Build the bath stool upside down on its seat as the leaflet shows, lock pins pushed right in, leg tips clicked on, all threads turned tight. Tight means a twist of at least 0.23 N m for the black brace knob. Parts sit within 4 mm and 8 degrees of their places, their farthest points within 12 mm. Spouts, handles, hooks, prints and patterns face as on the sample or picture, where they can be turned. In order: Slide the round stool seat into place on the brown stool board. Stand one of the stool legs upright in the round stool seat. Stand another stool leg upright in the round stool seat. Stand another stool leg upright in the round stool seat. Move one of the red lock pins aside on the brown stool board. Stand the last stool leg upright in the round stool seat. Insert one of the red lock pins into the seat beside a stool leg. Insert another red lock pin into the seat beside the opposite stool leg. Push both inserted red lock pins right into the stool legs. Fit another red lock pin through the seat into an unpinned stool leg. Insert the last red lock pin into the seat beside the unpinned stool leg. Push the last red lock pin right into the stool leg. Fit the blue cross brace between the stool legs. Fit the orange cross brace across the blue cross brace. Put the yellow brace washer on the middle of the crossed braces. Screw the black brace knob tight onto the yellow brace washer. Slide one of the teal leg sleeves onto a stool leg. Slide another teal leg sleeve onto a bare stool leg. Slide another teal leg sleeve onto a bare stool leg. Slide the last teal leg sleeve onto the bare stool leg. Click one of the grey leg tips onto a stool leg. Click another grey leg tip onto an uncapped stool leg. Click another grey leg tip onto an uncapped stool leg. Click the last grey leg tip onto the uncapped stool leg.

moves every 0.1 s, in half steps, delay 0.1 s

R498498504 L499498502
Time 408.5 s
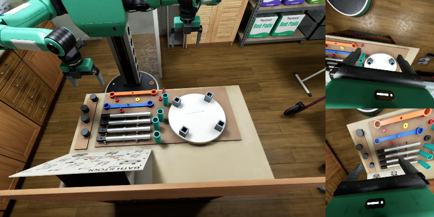C557 R413631369500600500600500500110e326586404 L522624424500600500600500500110e564600502

R497494501 L498494504
R497486501e503490499 L496486503e499486497
R497474501e503478499 L496474503e499474497
R498464504e503466499 L497462501e499460497
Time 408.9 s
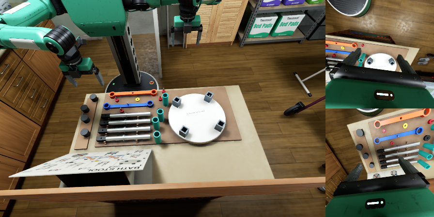C557 R413629369500600500600500500110e326585404 L522622424500600500600500500110e564599502

R498456504e503458499 L498454504e501454498
R498446504e504450500 L498444504e500448496
R496440503e504448500 L498440504e501448494
R497442501e504452500 L497444501e501448494
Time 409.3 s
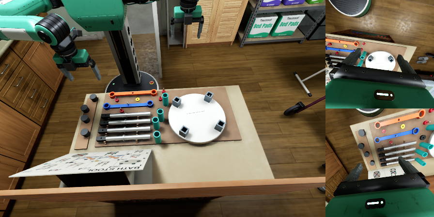C557 R413619369500600500600500500110e326576404 L522612424500600500600500500110e564590502

R497450501e504454500 L497450501e500450496
R498456504e504458500 L497454501e499454497
R498458504e503460499 L496458503e499458497
R496456503e503462499 L496458503e499458497
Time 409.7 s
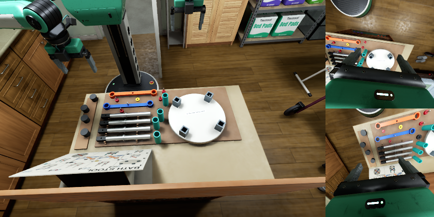C557 R413609369500600500600500500110e326565404 L522602424500600500600500500110e564580501

R497456501e503460499 L499454502e501454498
R497454501e504456500 L499450502e499452497
R498454504e504456500 L498454504e499454497
R498456504e504458500 L496456503e499456497
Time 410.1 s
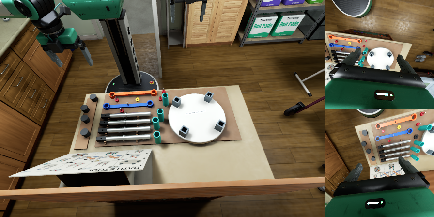C557 R413599369500600500600500500110e326556404 L522592424500600500600500500110e564571501

R498460504e504462500 L496460503e499458497
R497460501e504464500 L496460503e499460497
R497460501e504466500 L499460502e499462497
R498464504e503468499 L499464502e499464497
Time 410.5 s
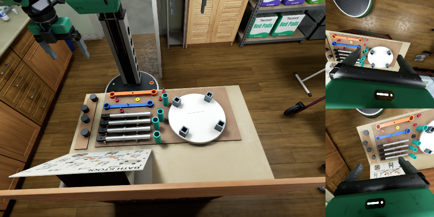C557 R413591369500600500600500500110e326548405 L522584424500600500600500500110e564562501

R498464504e503468499 L496464503e499462497
R496468503e503468499 L496468503e500462500
R496478503e503476499 L496478503e500470500
Le500484500
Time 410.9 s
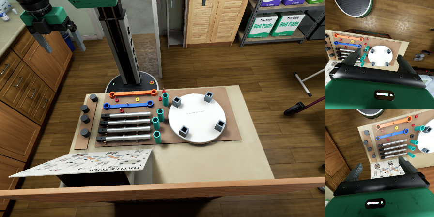C557 R413584369500600500600500500110e326540404 L522578424500600500600500500110e564555502

hold
L499496502
hold
hold
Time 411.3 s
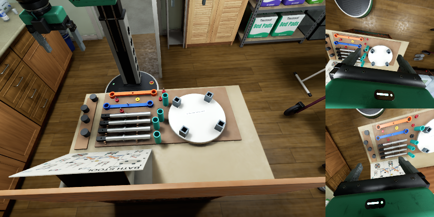C557 R413584369500600500600500500110e326539404 L522577424500600500600500500110e564553502

hold
B502505501
B505512501
B509521502
B512529503
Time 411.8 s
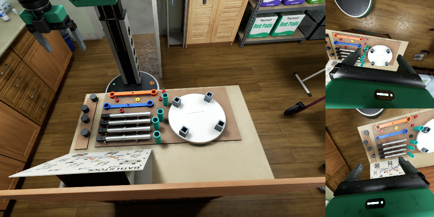C557 R414584368500600500600500500110e329539403 L523577424500600500600500500110e566553501

B515538505
B517544505
B520550506
B522555507
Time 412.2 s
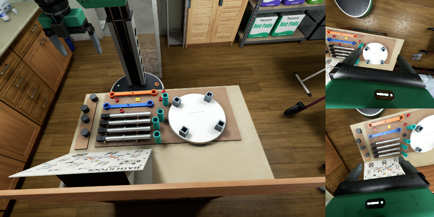C557 R432584362500600500600500501110e345539397 L540577419500600500600500501110e581553497

B524560507
B525563507
B526565508
B526566508
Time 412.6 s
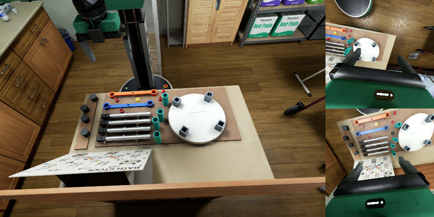C557 R460584353500600500600500503110e372539386 L567577412500600500600500503110e606553491

B526566508
B526564507
B525561507
B524558507
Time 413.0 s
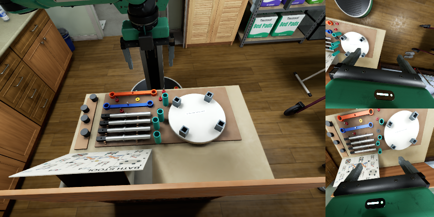C557 R492584343500600500600500505110e403539374 L598577405500600500600500505110e634553485

B521554507
B519549506
B517543505
B515535504
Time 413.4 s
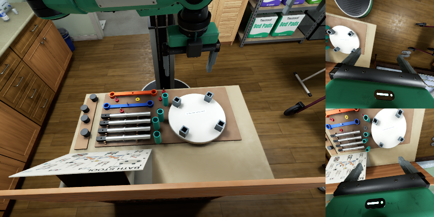C557 R518584336500600500600500507110e428539365 L623577399500600500600500507110e658553480

B511527503
B508519502
B504511501
hold
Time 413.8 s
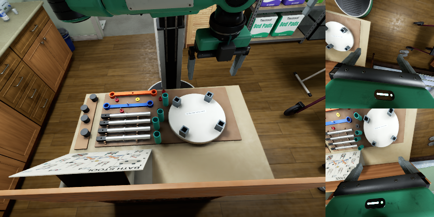C557 R532584332499600500600501508110e442539360 L636578396500600500600500508110e671553477

hold
hold
hold
hold
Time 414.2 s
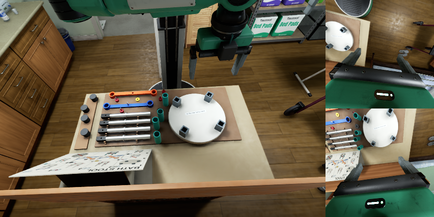C557 R532584332500600500600500508110e443539360 L636577397500600500600500508110e672553477

hold
hold
hold
E499500
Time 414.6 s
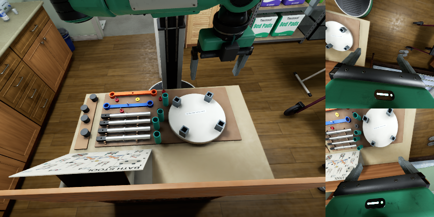C557 R533584332500600500600500508110e444539360 L637577396500600500600500508110e672553478

E484502
E456506
E421511
E392514
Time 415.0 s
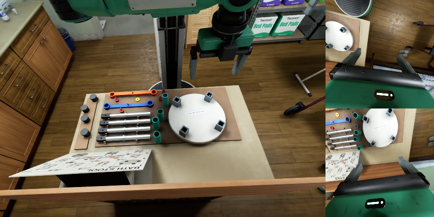C557 R533584332500600500600500508110e444539360 L637577396500600500600500508110e672553478

E376516
R497498503 E377516
E396514
L498498502 E429510
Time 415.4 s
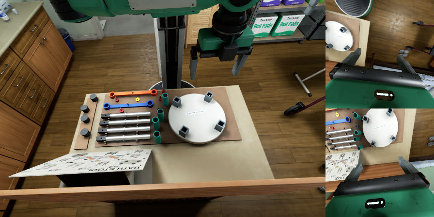C557 R533584332500600500600500508110e444539360 L637577396500600500600500508110e672553478

hold
hold
hold
hold
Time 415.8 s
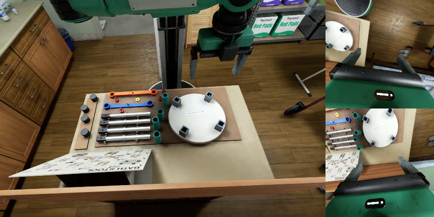C557 R533584332500600500600500508110e444539360 L637577396500600500600500508110e672553478

hold
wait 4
L496500501500502502500
L496502501500504502500
L496504499499506502500
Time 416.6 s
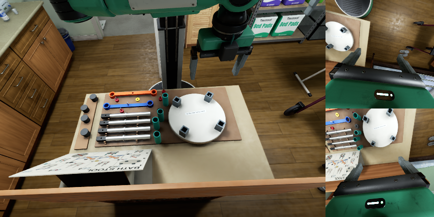C557 R533584332500600500600500508110e444539360 L637578396499600500600501507110e672553478

L493506498499506504500
L493508498499508506500
L493508498499510506500
L493510496498510507500
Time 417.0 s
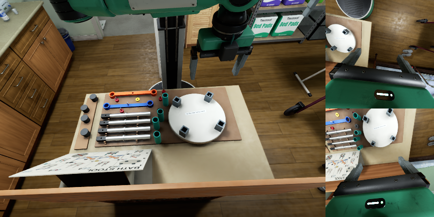C557 R533584332500600500600500508110e444539360 L636579395496600500600504502110e672553478

Re503502497 L490510494498510509500e499510496
L490512494498512509500
L488514493496516509500
L488518493497516511500
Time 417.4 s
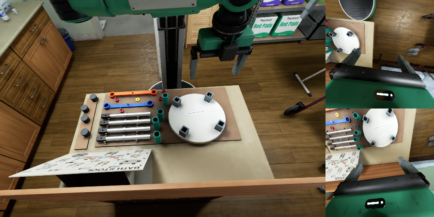C557 R533584332500600500600500508110e444539360 L635582394490599499599510493110e672555478

Re504504499 L486516493497516511500e499510496
L485516491495516512500e498512492
L485516487495518512500e499512494
L483520488495518514500e501506494
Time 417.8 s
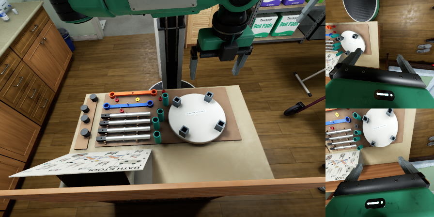C557 R533584332500600500600500508110e444539360 L633586391481598498597518481110e671557478

L482520486493520514500e501504496
Re506506499 L480522486493520514500e500508492
L480518484491520513500e500510490
Re504496501 L477520483489520513500e498508490
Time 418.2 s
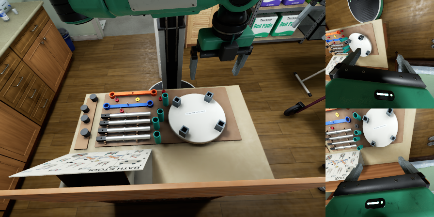C557 R533584332500600500600500508110e444540360 L629591388471596497590526466110e671560477

L475524483489522515500e500510490
L475520481489522513500e500504484
L475520481489522513500e501506485
L473520482489520513500e501504485
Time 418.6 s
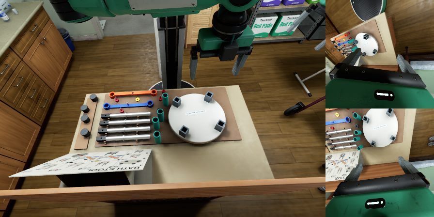C557 R533584332500600500600500508110e444539360 L625596383461592496581532450110e671563474

L472518480487520514500e500502484
L472518480486522512500e500508484
L472518480484522510500e500508482
L472518480484520510500e499512480
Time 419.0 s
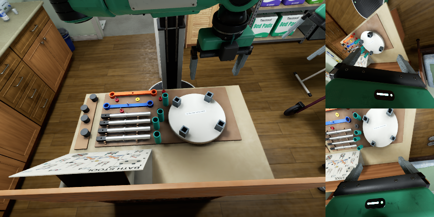C557 R533584332500600500600500508110e444539360 L620601378452588494569533435110e671563471

L472518480486518510500e499514478
L474516480486518510500e496516476
L474516480485520508500e498508476
L475516481485518508500e498506476
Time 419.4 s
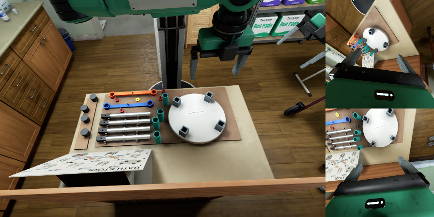C557 R533584332500600500600500508110e444539360 L615605374445583493556530423110e671565467

L477514481485516506500e498506476
L479514482485516506500e498500476
L479512482484516504500e498500476
L481510482486514503500e498500476
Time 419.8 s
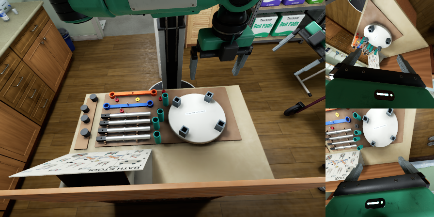C557 R533584332500600500600500508110e444539360 L610608369440580491544524414110e671564463

L484512483486514503500e499496480
L486510485488512501500e500494482
L488510486488512501500e499494480
L491508488488512501500e497498480
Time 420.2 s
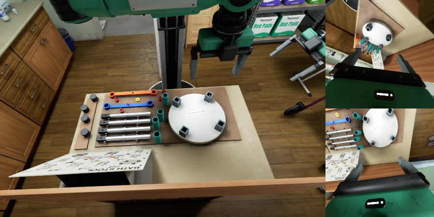C557 R533584332500600500600500508110e444539360 L607611365438578490535516408110e671563459

L493508487488510501500e498496484
L491508490489508498500e498494482
L493506489491508498500e500492484
L496504491491506498500e499494486
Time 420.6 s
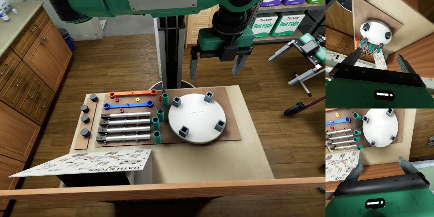C557 R533584332500600500600500508110e444539360 L606613362437577488528509404110e671561457

L498504492492506500500e500492490
L497504497494506499500e500492490
L497502495493504498500
L497502497496504499500
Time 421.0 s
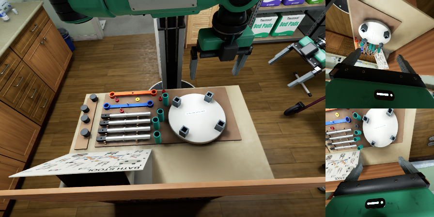C557 R533584332500600500600500508110e444539360 L606615360437577487524503403110e671559455

L498502499496504499500
L498500499e500492492
L498498500
hold
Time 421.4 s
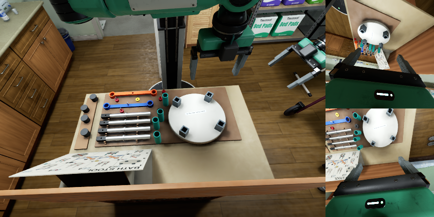C557 R533584332500600500600500508110e444539360 L606615359437577486522501402110e671559454

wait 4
L497496503
hold
L497496503
hold
hold
L487510507499506502460
L472526511499514504460
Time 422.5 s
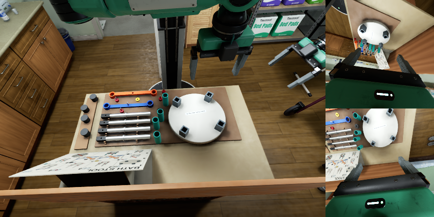C557 R533584332500600500600500508110e444540360 L606615359437577486522501402110e671558454

L451552520501524506460
L432572527502534510470
L419590532501542514500
L414596534502546516500
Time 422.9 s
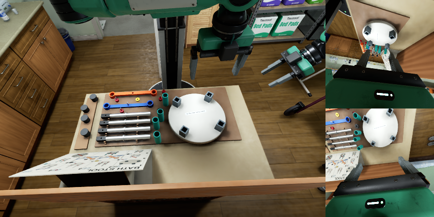C557 R533584332500600500600500508110e444540360 L597625363432573498506502400056e669563448

L412600536501548514500
L412600536501548514500
L414598536501546514500e443572419
L416598537503546514500e435570421
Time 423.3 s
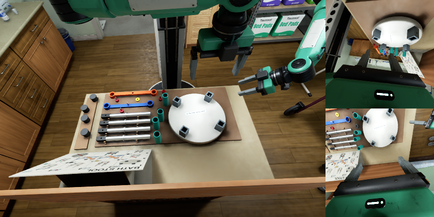C557 R533584332500600500600500508110e444539360 L579647370428565523471502404056e662577432

L422590536503540512500
L432578533502534510500
L451552526499520506500
L468530520499508502500
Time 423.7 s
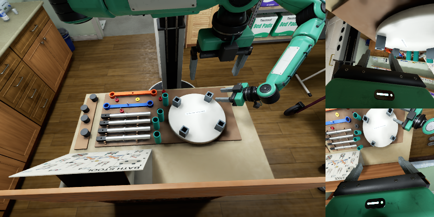C557 R533584332500600500600500508110e444539360 L563666377432558546444500417056e648591418

L484512512
hold
L496498501
hold
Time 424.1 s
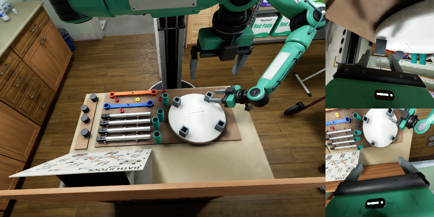C557 R533584332500600500600500508110e444539360 L559671379433557548441499419056e646595417

hold
hold
hold
L488508511500500498500
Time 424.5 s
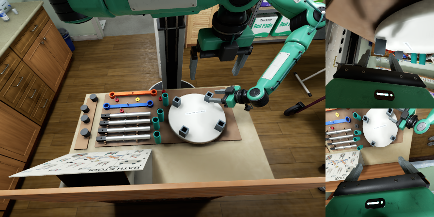C557 R533584332500600500600500508110e444539360 L558671379433557548441499419056e646595417

L478520518
L473526523e485514491
L476522518
L484514512
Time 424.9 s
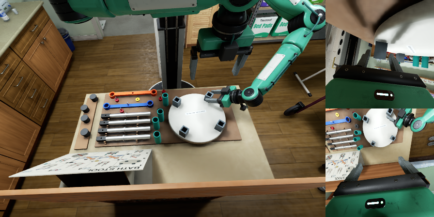C557 R533584332500600500600500508110e444539360 L555675382434558548441499419056e644596417

L493504506
hold
L499498502
L499498502500500498460
L499498502500500498460
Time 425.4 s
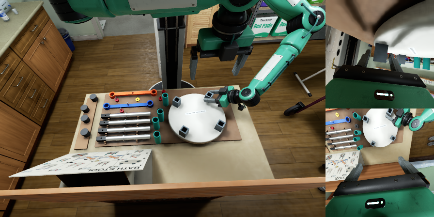C557 R533584332500600500600500508110e444539360 L553676383434558548441499419056e643597416

L498498500500500500460
L499498502500500500466
hold
L508498506
